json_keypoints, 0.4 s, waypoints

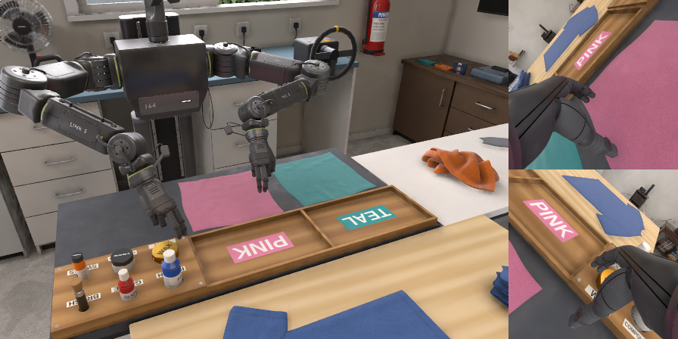R 598 -101 66, -9 15 -98, 96 26 -5, 76, tips 13 -6 104, 20 84 105, 5 83 105, -9 34 51, -18 33 46. L 464 170 45, 1 0 -100, -99 13 -1, 76, tips 13 5 105, 20 -83 105, 5 -84 105, -9 -33 55, -18 -33 50. Base. Camera 1345 -188 618, -81 32 -49, 37 93 -1
{"right": {"points": [608.3, -119.6, 184.5, 551.2, -113.6, 68.6, 644.1, -88.6, 64.2], "thumb": [12.7, -5.5, 104.3], "index": [20.4, 83.6, 105.3], "middle": [5.4, 83.1, 104.9], "ring": [-8.6, 34.3, 51.3], "little": [-18.4, 33.2, 46.3]}, "left": {"points": [463.6, 169.7, 164.9, 416.9, 176.3, 44.6, 511.9, 164.1, 45.2], "thumb": [12.9, 4.8, 104.7], "index": [19.7, -83.5, 105.3], "middle": [5.2, -83.9, 105.2], "ring": [-8.6, -33.3, 55.2], "little": [-18.0, -32.7, 49.9]}, "base": [0.0, 0.0, 0.000]}

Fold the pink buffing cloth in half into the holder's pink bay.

{"right": {"points": [456.2, -19.0, 151.6, 408.2, -19.5, 31.6, 504.5, -17.5, 31.7], "thumb": [12.8, -5.5, 104.4], "index": [19.6, 84.0, 105.4], "middle": [5.3, 83.1, 104.7], "ring": [-8.4, 34.2, 55.4], "little": [-17.8, 32.1, 48.6]}, "left": {"points": [463.6, 170.4, 136.5, 417.1, 176.9, 16.1, 512.1, 164.7, 16.8], "thumb": [12.7, 5.6, 104.2], "index": [19.7, -83.0, 105.3], "middle": [5.2, -83.3, 105.2], "ring": [-8.7, -33.4, 54.9], "little": [-17.3, -32.8, 50.6]}, "base": [-0.2, -0.1, 0.000]}
